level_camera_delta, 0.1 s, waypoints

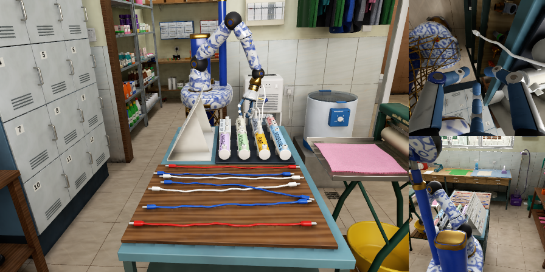R 225 507 1586, -31 92 -25, -48 -38 -79, 32, tips 0 -24 147, 21 12 147, -21 12 147. Base. Camera 1345, -1 37 93, 100 4 0

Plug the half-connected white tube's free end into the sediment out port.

R531554487495487502501t500500500i500500500m500500500 B500500500
